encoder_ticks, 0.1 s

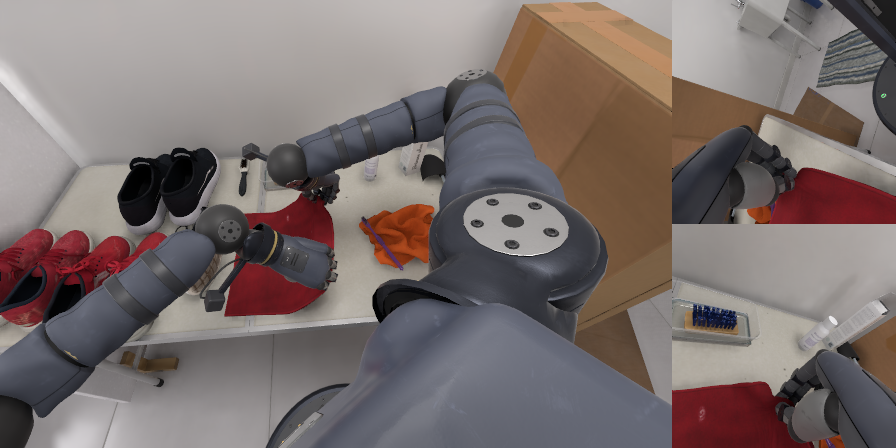R joints 74 67 -95 119 46 -99 134, 447 -385 109, 4 2 -100, 21 -98 -1, 0, tips 13 46 121, 17 59 126, 3 56 125, -12 50 122, -27 52 110. L joints 66 -6 -89 85 102 -62 -90, 291 -234 115, 6 -41 -91, 96 27 -6, 0, tips 15 -48 124, 22 -58 127, 5 -48 124, -12 -46 122, -28 -49 109. Torso joints 627. Camera 98 -57 630, 39 -46 -79, -76 -65 0
2891,2811,964,3403,2573,918,3574,0,13,46,121,17,59,126,3,56,125,-12,50,122,-27,52,110,2793,1980,1041,3014,3210,1342,1019,0,15,-48,124,22,-58,127,5,-48,124,-12,-46,122,-28,-49,109,627

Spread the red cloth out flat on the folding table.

2858,2831,936,3396,2542,940,3578,0,19,70,108,20,37,117,4,47,121,-12,51,122,-27,53,110,2754,1936,1011,2972,3185,1370,1015,0,20,-79,106,20,-33,117,5,-40,120,-12,-46,122,-28,-49,109,626
